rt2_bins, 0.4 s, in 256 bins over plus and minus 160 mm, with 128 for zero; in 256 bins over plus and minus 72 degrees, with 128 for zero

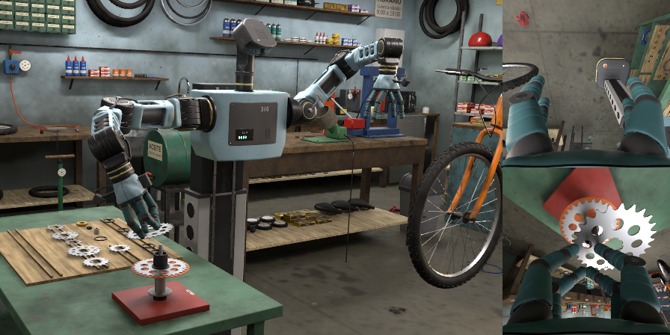R 478 -546 200, 24 39 -89, -79 61 5, 19, tips 19 -17 131, 19 19 132, -19 6 127, -19 -6 127. L 353 368 444, 0 0 -100, 0 -100 0, 112, tips 19 66 131, 19 -66 131, -19 -66 131, -19 66 131. Base. Camera 1720 -1132 595, -81 57 -17, 57 82 4

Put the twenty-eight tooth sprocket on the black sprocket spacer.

0 149 133 105 129 128 123 245 128 128 128 128 128 128 128 128 128 128 128 128 128 128 128 128 128 128 0 128 128 128 128 128 128 128 128 128 128 128 128 128 128 128
